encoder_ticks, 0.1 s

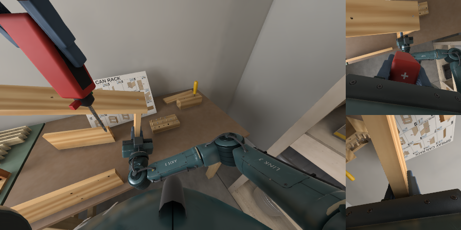R joints 59 -5 -108 91 -32 -88 -64, 453 163 174, 96 28 1, -28 93 24, 18. L joints 153 47 -95 114 -48 101 -113, 296 166 520, 28 -4 -96, -8 -100 2, 42. Torso joints 415. Base. Head 0 42. Camera 113 0 569, 74 0 -67, 0 -100 0
2723,1987,816,3080,1679,1041,1323,18,3790,2582,966,3343,1507,3197,759,42,415,0,0,2048,2047,2527

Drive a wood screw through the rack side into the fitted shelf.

2697,1995,843,3085,1653,1052,1461,0,3791,2581,967,3344,1507,3197,761,32,415,0,0,2048,2048,2527
